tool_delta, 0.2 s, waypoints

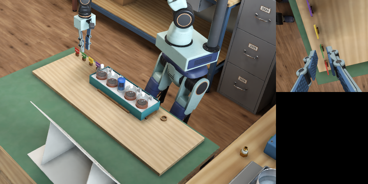R -182 1119 1717, 0 100 0, -70 0 -72, 25. Base. Camera 1230, 5 63 77, 100 -9 0

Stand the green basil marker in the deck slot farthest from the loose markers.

R494498508500499500500 B500500500
